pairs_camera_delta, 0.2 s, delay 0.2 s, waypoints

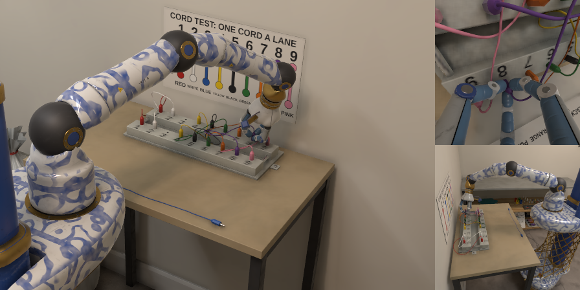R 106 -29 1870, -24 59 77, -29 -80 52, 6, tips 0 -10 144, 11 5 144, -10 6 144. Base. Camera 940, 5 -87 -49

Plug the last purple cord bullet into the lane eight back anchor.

position x=+0 y=+7 z=+5 rotation rx=-0.2 ry=+0.0 rz=+0.1 grip=-2 thumb thumb_x=+0 thumb_y=+15 thumb_z=-9 index index_x=-24 index_y=-11 index_z=-16 middle middle_x=+22 middle_y=-13 middle_z=-16 | base forward=+0 left=+0 turn_left=+0.0
